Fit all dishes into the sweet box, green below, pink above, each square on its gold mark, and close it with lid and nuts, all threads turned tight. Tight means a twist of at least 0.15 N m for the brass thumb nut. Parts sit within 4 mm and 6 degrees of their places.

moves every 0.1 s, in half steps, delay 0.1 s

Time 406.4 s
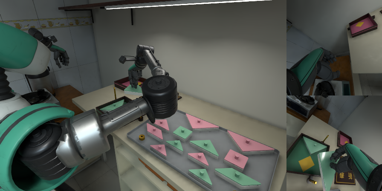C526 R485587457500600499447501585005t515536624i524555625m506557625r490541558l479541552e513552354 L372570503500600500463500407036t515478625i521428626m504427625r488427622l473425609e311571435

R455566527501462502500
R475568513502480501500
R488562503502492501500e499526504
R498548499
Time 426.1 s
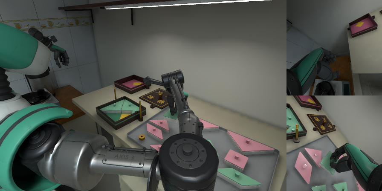C526 R530597411500600500536499593005t515537624i524557626m507557625r490541558l478541553e521560303 L372570503500600500463500407036t515478625i521428626m504427625r488427622l473425609e311571436

R380446562499468502500
R382470561501468502500
R382488561502466501500e494478576
R382506561501466502500e489478582
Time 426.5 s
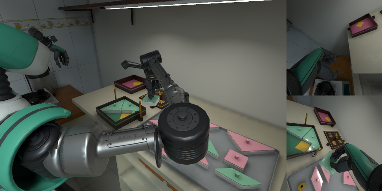C526 R505585425500600500513500599005t515537624i524557626m507557625r490541558l478541553e522553319 L372570503500600500463500407036t515478625i521428626m504427625r488427622l473425609e311571436

R383516559500468500500e483484583
R394532554500472500500e482500579
R411546547502476501500e484508564
R440562531502484501500
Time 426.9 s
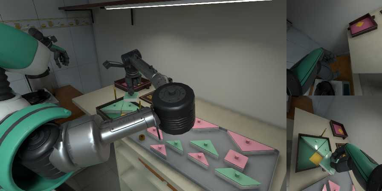C526 R481588437501600499490501599005t515537624i524557626m507557625r490541558l478541553e519550337 L372570503500600500463500407036t515478625i521428626m504427625r488427622l473425609e311571435

R465572518501490502500t502508498i498494498r500501499l500501499
R484566509
R496556501
R499538498502500499500
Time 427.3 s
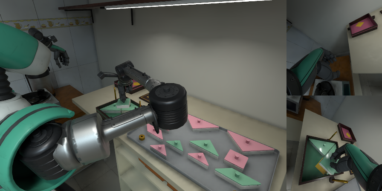C526 R472602443500600499481501598005t515537625i524557626m506557625r490542557l478542552e518555344 L372570503500600500463500407036t515478625i521428626m504427625r488427622l473425609e311571436

R501522498
R500510500
hold
hold
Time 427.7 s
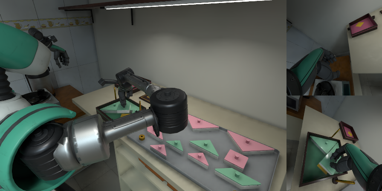C526 R472608443500600500481500598005t515537625i524557626m506556625r490542557l478542552e518557344 L372570503500600500463500407036t515478625i521428626m504427625r488427622l473425609e311571436

hold
hold
R501508498498498507500
R503516497495498512500
R506522498e501508498
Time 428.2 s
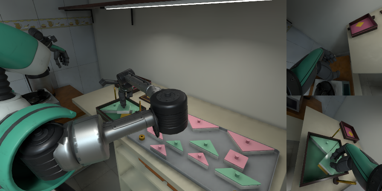C526 R472609442497600499480501598005t515537625i524557626m506556625r490542557l478542552e518558344 L372570503500600500463500407036t515478625i521428626m504427625r488427622l473425609e311571436

R502520499e500504500
R499520498e500504500
R499522498
R502520501
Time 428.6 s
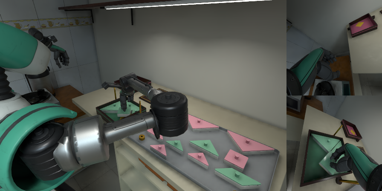C526 R473614442495600498480501598005t515537625i524557626m506556625r490542557l478542552e518559344 L372570503500600500463500407036t515478625i521428626m504427625r488427622l473425609e311571435

R505520503
R507518504
R507516504
R505510503
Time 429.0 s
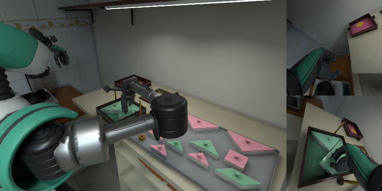C526 R474618443495600498480501598005t515537625i524557626m506556625r490542557l478542552e518561344 L372570503500600500463500407036t515478625i521428626m504427625r488427622l473425609e311571435

hold
hold
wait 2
R500502500
R501506502t501507498i499495498m500498499
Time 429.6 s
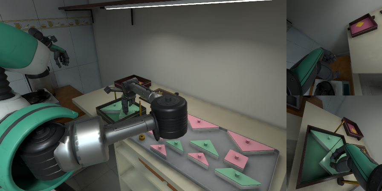C526 R474619443495600498480501598005t515537625i524557626m506556625r490542557l478542552e518562344 L372570503500600500463500407036t515478625i521428626m504427625r488427622l473425609e311571435

Rt500502500i500498500m500499500
Rt500499500i500501500m500501500
R500504500t500499500i500502500m500502500
Rt500498500i500503500m500502500
Rt500498500i500503500m500503500
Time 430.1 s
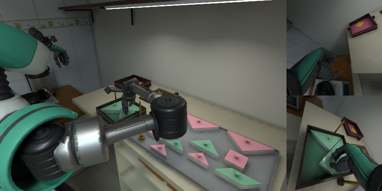C526 R474620444495600498480501598008t515535625i524558626m507557625r490542557l478542552e518562345 L372570503500600500463500407036t515478625i521428626m504427625r488427622l473425609e311571435

Rt500494500i500506500m500505500r500499501l500499501
Rt500494499m500505500r500500502l501498503
Rt500494500i500505500r500499506l500499503
Rt500495500m500503501l501499505
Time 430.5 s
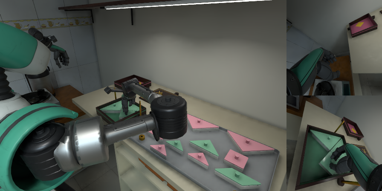C526 R474620444495600498480501598017t515531624i524563625m507563624r490542559l478540554e518562345 L372570503500600500463500407036t515478625i521428626m504427625r488427622l473425609e311571435

R499500498t500497500r500500504
R499492498m500503501r500500502l501499503
R500476500t500502500i500500499m500501501r500499503l500499502
R500450500t500508499i500497499m500497499r500499500l501500500
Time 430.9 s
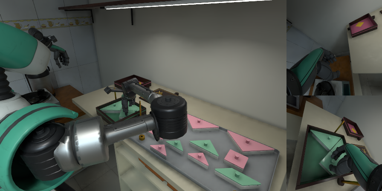C526 R474619444495600498480501598023t515527624i524565625m506565625r490541564l479539558e518562345 L372570503500600500463500407036t515478625i521428626m504427625r488427622l473425609e311571435

R502428499500502500500t500509498i500496499r500500498l500500498e499468496
R511416493499510498500t500504499i500498500m500498499r500500498l500500499e501460487
R524414483498520499500t500497501i500502501m500502501r500500501l500500501e502462479
R544416471498538501500t500492502i500504501m500504501r500500502e507462459
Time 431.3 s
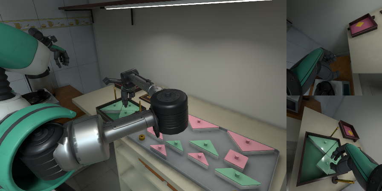C526 R475606443495600498483501599012t515535623i524562624m506562624r490540563l479539557e518557343 L372570503500600500463500407036t515478625i521428626m504427625r488427622l473425609e311571436

R563424458500554500500t500493501r500500502l500500502
R580448445499568498500
R591470438499578498500m500501500r500500501
R595490437499582498500
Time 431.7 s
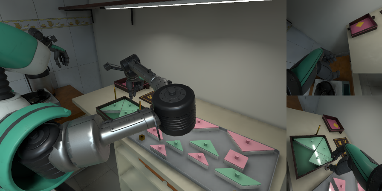C526 R487591434495600500519501598023t515528624i524566625m506566625r490540566l478539560e520550333 L372570503500600500463500407036t515478625i521428626m504427625r488427622l473425609e311571435

R597500438497582497500
R597510436495582497500e503500464
R597518436497584497500e502502470
R597528436497584497500e502508479
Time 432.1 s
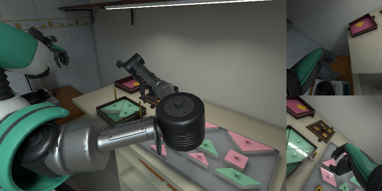C526 R507590421496600502571502571024t515527624i524566625m506566625r490540566l478539560e521550322 L372570503500600500463500407036t515478625i521428626m504427625r488427622l473425609e311571435

R597534436497584497500e502506483
R597540436495584497500
R597542436495584497500
R597544436496584499500
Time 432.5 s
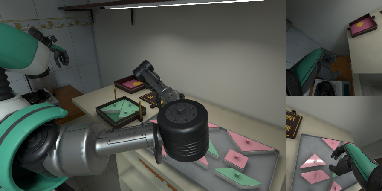C526 R527597407498600503598501518024t515527624i524566625m506566625r490540566l478539560e522552317 L372570503500600500463500407036t515478625i521428626m504427625r488427622l473425609e311571435

R599544436496584499500
R598544434496584499500
R595542437496580499500e502510514
R584538444496572499500e500506516
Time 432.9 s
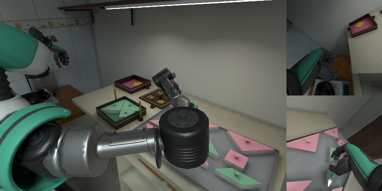C526 R547605393499600502591502458024t515527624i524566625m506566625r490540566l478539560e522556317 L372570503500600500463500407036t515478625i521428626m504427625r488427622l473425609e311571435

R572532453498562499500e501508518
R551522466498544499500e500506516
R532514479498528499500
R514504490
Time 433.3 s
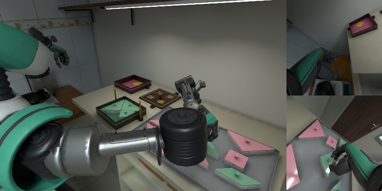C526 R561612383499600500564501423024t515527624i524566625m506566625r490540566l478539560e522558321 L372570503500600500463500407036t515478625i521428626m504427625r488427622l473425609e311571436

hold
hold
R500500500
hold
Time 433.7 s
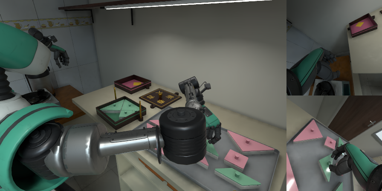C526 R563613382500600500560500420024t515527624i524566625m506566625r490540566l478539560e522558321 L372570503500600500463500407036t515478625i521428626m504427625r488427622l473425609e311571435

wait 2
R498506499
R496514499
R498524499
R498530501502502499500t500503500i500497500m500497500
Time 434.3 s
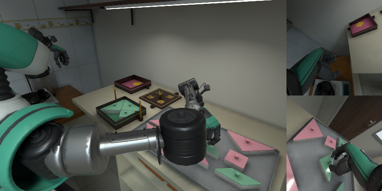C526 R563616382500600500560500420024t515527624i524566625m506566625r490540566l478539560e523559321 L372570503500600500463500407036t515478625i521428626m504427625r488427622l473425609e311571435

R500528500t500505500i500495500m500495500
R500520500500500500500i500495500m500495500
Rt500504500i500495500m500495500
Rt500504500i500495500m500495500
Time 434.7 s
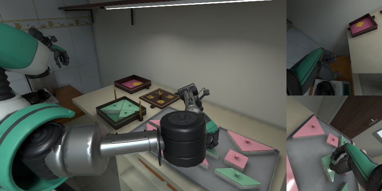C526 R563620382500600500560500420014t515532624i524561625m506561625r490540566l478539560e523560322 L372570503500600500463500407036t515478625i521428626m504427625r488427622l473425609e311571435

Rt500504500i500495500m500495500
Rt500504500i500494500m500495500
Rt500499500i500499500m500494500
Rt500504499i499498499m500498499r500500499l501500499
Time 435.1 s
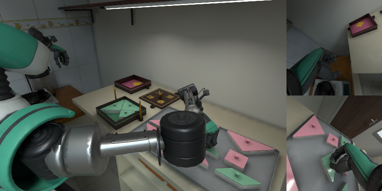C526 R563620382500600500560500420007t515534625i524556626m507556626r490540566l478539560e523560322 L372570503500600500463500407036t515478625i521428626m504427625r488427622l473425609e311571435

Rt501509497i499497498m499498498r500500497l501500497
Rt501508498i499498499m500500499
Ri500497499m500498499r500500497l500500497
Rt500506499r500500497
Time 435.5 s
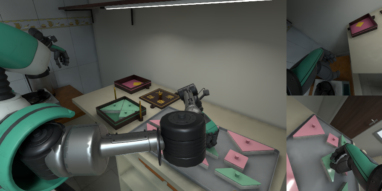C526 R563620382500600500560500420006t515535624i524556625m506556625r490540563l479539557e523560322 L372570503500600500463500407036t515478625i521428626m504427625r488427622l473425609e311571435

Ri499496499m500497499l500501498
R500492500r500501498
R498484501500498500500t500506498l500501499
R493468504500492500500r500501498l500501499
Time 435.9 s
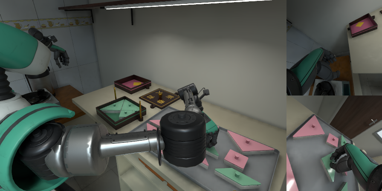C526 R563619382500600500560500420006t515535625i524556626m507556626r490541560l479540555e523560321 L372570503500600500463500407036t515478625i521428626m504427625r488427622l473425609e311571435

R484454511500480500500t501507498
R469444523500462500500m499496498l500500499
R454444535500442500500t501508498i499495499l500500499
R441444543500426500500r499501499e498480471
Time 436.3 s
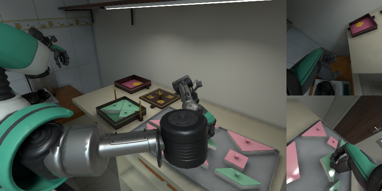C526 R558610385500600500575500433006t515535624i524556626m506556625r490541559l478541554e523558319 L372570503500600500463500407036t515478625i521428626m504427625r488427622l473425609e311571435

R434444547500418500500l500501499e498480469
R428442548500414500500i499495498r500501499e497486472
R428444547501414502500e497492474
R427444545501412502500e497492472
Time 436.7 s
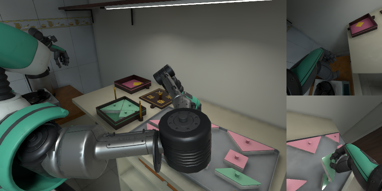C526 R544598396501600500599499487005t515535625i524556626m506555625r490542558l478541553e522554314 L372570503500600500463500407036t515478625i521428626m504427625r488427622l473425609e311571435

R427444543501412502500
R425450543501412502500
R424460541501412502500
R424476539502412501500
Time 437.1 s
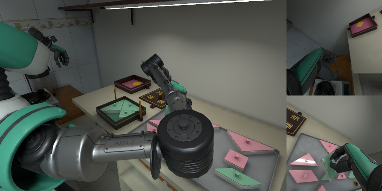C526 R529587405501600499587500549005t515535625i524556626m506555625r490543558l478541553e521553310 L372570503500600500463500407036t515478625i521428626m504427625r488427622l473425609e311571435

R423488537502414501500
R423496537501414502500e499496502
R421498536501412502500
R421500536501412504500
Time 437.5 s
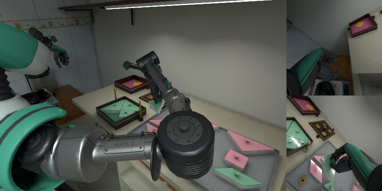C526 R513585413502600499541500591005t515535625i524556626m506555625r490543558l478541553e521553309 L372570503500600500463500407036t515478625i521428626m504427625r488427622l473425609e311571435

R420500534501412504500
R420504532501414504500
R417510531501414502500e502500553
R415526531501412502500e499502565
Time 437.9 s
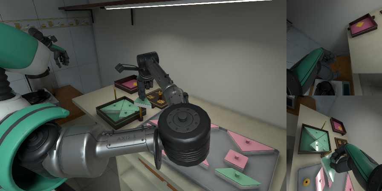C526 R496586421501600500479501598005t515536624i524556626m506555625r490543558l478541553e522553315 L372570503500600500463500407036t515478625i521428626m504427625r488427622l473425609e311571436

R415542529499412502500e496510576
R414564527499412502500e492522585
R414572525499414504500
R421572521499422504500
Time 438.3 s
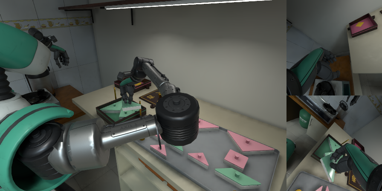C526 R478596427502600500424501565005t515536624i524556626m506555625r490543558l478541553e521555331 L372570503500600500463500407036t515478625i521428626m504427625r488427622l473425609e311571435

R432562516501432502500
R451544511500452500500
R469526506500470500500
R486510502501486502500
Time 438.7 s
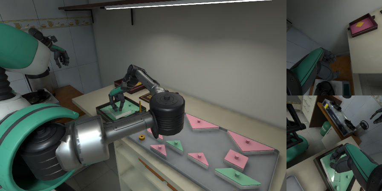C526 R466607431501600500404501528005t515536624i524556626m506555625r490543558l478541553e517562348 L372570503500600500463500407036t515478625i521428626m504427625r488427622l473425609e311571435

hold
R500500500
hold
Rt500508497m500498499
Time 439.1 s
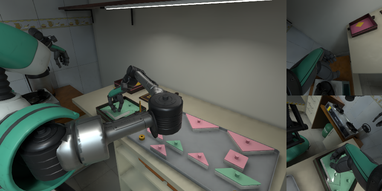C526 R465608431500600500403500524005t515536624i524556626m506555625r490543558l478541553e516563350 L372570503500600500463500407036t515478625i521428626m504427625r488427622l473425609e311571435

hold
hold
hold
R500500500
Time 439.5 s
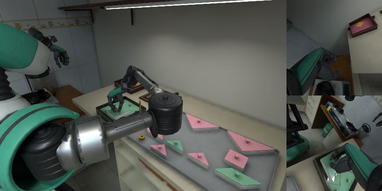C526 R465608431500600500403500524005t514536624i524556626m506556625r490543558l478541553e516563350 L372570503500600500463500407036t515478625i521428626m504427625r488427622l473425609e311571435

R500504500498498499500
R500508500498496499500
R500510500
R501510498e500498500
R500510494e503496495
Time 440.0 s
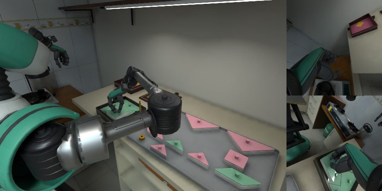C526 R465610431500600499403500522005t514536624i524556626m506556625r490543558l478541553e516564351 L372570503500600500463500407036t515478625i521428626m504427625r488427622l473425609e311571435

R500508492
R500508492
R498508494
R499510496
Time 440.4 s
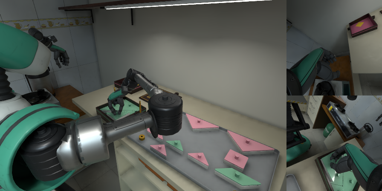C526 R465612430500600499403501522005t514536624i524556626m506556625r490543558l478541553e516563350 L372570503500600500463500407036t515478625i521428626m504427625r488427622l473425609e311571436

R499510498
R502510499
R502510499
R500510500
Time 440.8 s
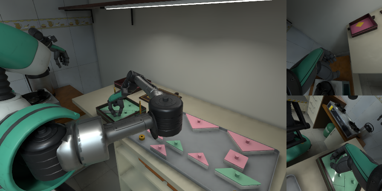C526 R465615430500600499403501522005t515536624i524556626m506556625r490543558l478541553e517565350 L372570503500600500463500407036t515478625i521428626m504427625r488427622l473425609e311571436

R499510498
R499510498
R500510500
R500512500
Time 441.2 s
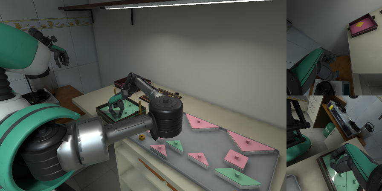C526 R465617430500600499403500522005t515536624i524556626m506556625r490543558l478541553e517566350 L372570503500600500463500407036t515478625i521428626m504427625r488427622l473425609e311571436

R500508500
hold
hold
hold
hold
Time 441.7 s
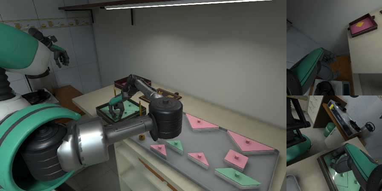C526 R465619430500600499403501522005t515536624i524556626m506556625r490543558l478541553e517566350 L372570503500600500463500407036t515478625i521428626m504427625r488427622l473425609e311571436

hold
R499504498499500502500
R499508498t501505499
R499506498t500502500i500499500m500499500
Rt500500499i500501500m500501500
Rt500499500i500502500m500502500
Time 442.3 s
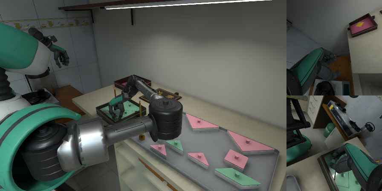C526 R465620430499600498403499522006t514535624i524556626m506556625r490543558l478541553e517567350 L372570503500600500463500407036t515478625i521428626m504427625r488427622l473425609e311571436

Rt500498500i500503500m500503500
Rt500498500i500504500m500503500
Rt500495500i500507500m500506500r500499501l500499501
Rt501494500i500508500m500506500r500500502l500498504
Rt501494500m500504500r500497504l500500503
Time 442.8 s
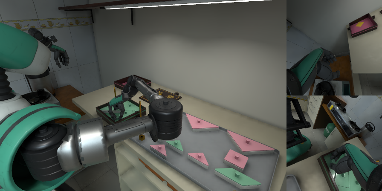C526 R465620429499600498403500522012t514533624i524560625m506560625r490542558l478541553e517567350 L372570503500600500463500407036t515478625i521428626m504427625r488427622l473425609e311571436

Rt501495500i500504500r500497504l500501503
R500498500t500496501m501501501r500498504l501500502
R500486500t500502500i500501500m501500500r500501504l501498504
R500468500t500508499i500497499m500498499r500501501l501499501
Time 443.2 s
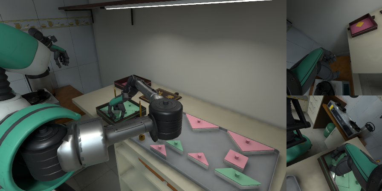C526 R465620429499600498403500522023t515527624i524566625m506563625r490539563l478541557e517567350 L372570503500600500463500407036t515478625i521428626m504427625r488427622l473425609e311571436

R500436500t501509498i500496499r500501498l500500498e499470502
R500412500l501500497e498460501
R500398500t500496501i500503501m500502501r500500502l500499502e496458501
R500402500t500499500i500501500m500500501r500500502l500499502e495462503
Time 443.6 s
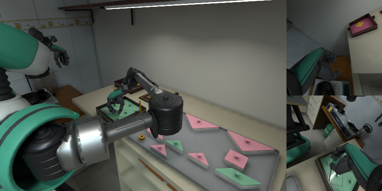C526 R465608429499600498403500522013t516535623i524563624m506562624r490540563l479540557e516562349 L372570503500600500463500407036t515478625i521428626m504427625r488427622l473425609e311571436

R500426500t500502500i500499500m500498500r500501499l500501499e493468506
R500452500t500498501i500501500m501500500r500500501l500500501e495482505
R500476500t500502500i500499500m500499499r500500501l500500501
Rt499497501i500500501m500502501
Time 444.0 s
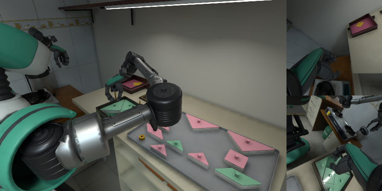C526 R465591429499600498403500522015t516533624i524564625m507562625r491540564l479539558e515556350 L372570503500600500463500407036t515478625i521428626m504427625r488427622l473425609e311571436

Rr500500501l500500501
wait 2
Rt500499500
R500500500
hold
R500500500
hold
R500500500
hold
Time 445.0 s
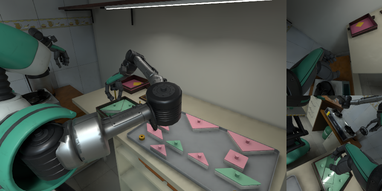C526 R465591429499600498403500522018t515530624i524564626m506563626r491540566l478539560e515556350 L372570503500600500463500407036t515478625i521428626m504427625r488427622l473425609e311571436

B499503496
B495510486
B490520472
B486530459
B484537450
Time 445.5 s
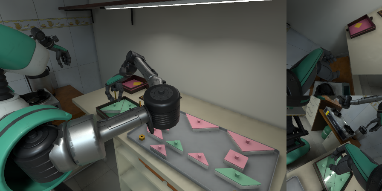C526 R465592427499600498404499526018t515530624i524564626m506563626r491540566l478539560e511556346 L376570504500600500459500409036t515478625i521428626m504427625r488427622l473425609e311571439

B483540446
B484538448
B486533454
B489525465
